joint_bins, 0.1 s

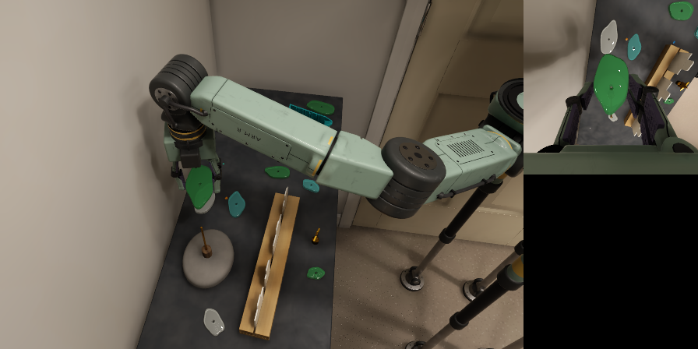R joints -47 110 88 61 73 101 60, 830 162 183, 1 0 -100, -97 -24 -1, 55. Torso joints 608. Camera 634 617 840, 9 -60 -80, -99 -15 0

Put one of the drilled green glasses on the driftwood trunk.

127 128 128 128 128 128 129 109 128
